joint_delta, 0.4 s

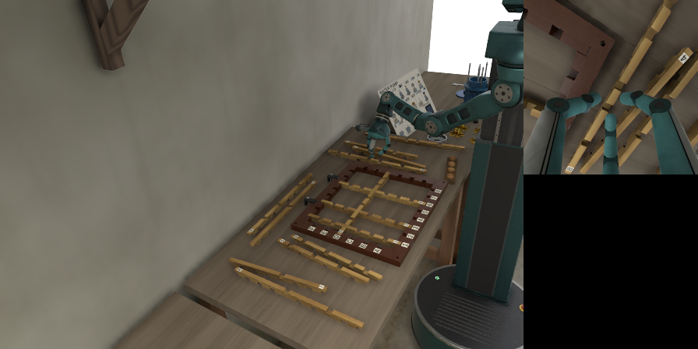R joints 113 45 57 42 -108 76, -57 -521 68, 1 -14 -99, -100 0 -1, 34, tips 0 -26 152, 22 13 152, -22 13 152. Torso joints 693. Base. Camera 1579 169 1072, -65 -55 -52, -58 80 -12

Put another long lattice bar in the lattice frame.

R511525423484530456501t500500500i500500500m500500500 B500500500
